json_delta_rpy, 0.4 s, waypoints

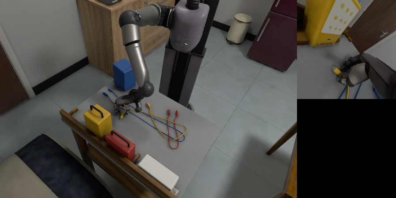R 535 -161 18, 14 -5 -99, 9 -99 7, 19, tips 11 17 104, 20 48 105, 5 49 105, -8 34 55. Base. Camera 1076 136 788, -65 -20 -73, -36 93 7

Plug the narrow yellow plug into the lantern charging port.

{"arm": {"position": {"x": 0.0, "y": 2.3, "z": -4.1}, "rotation": {"roll": 0.0, "pitch": -0.1, "yaw": 0.1}, "thumb": {"thumb_x": 0.0, "thumb_y": -0.2, "thumb_z": 0.0}, "middle": {"middle_x": 0.0, "middle_y": -0.1, "middle_z": 0.0}, "ring": {"ring_x": 0.0, "ring_y": 0.0, "ring_z": 0.1}}, "base": {"forward": -0.1, "left": -0.2, "turn_left": 0.0}}
